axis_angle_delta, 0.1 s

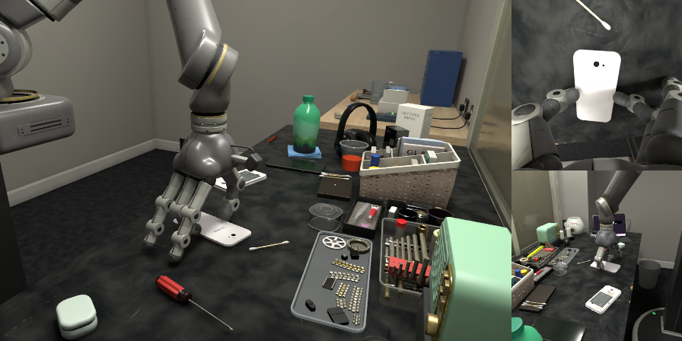R 84 -468 765, 1 0 -100, -98 22 -1, 56, tips 0 -42 166, 30 114 165, 0 38 164, -30 114 166. Camera -439 -765 1089, 87 35 -34, 39 -92 4

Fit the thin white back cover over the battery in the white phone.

position: 0.0 0.0 0.8; rotation: 0.28 0.96 -0.02 0.4; gripper: 4.1; thumb: 0.0 0.6 -0.2; index: 0.0 -0.8 0.5; middle: 0.0 -1.0 -0.3; ring: 0.0 -0.8 0.5
